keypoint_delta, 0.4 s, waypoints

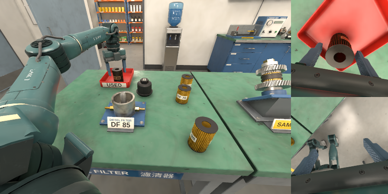R 441 88 37, 0 100 0, 83 0 -56, 110. L -163 266 613, 0 100 0, 85 0 53, 79. Base. Head 34 36. Camera 339, 0 59 81, 100 0 0

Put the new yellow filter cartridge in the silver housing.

R500500500 L521449493507499497500502510 B500500500 E499500
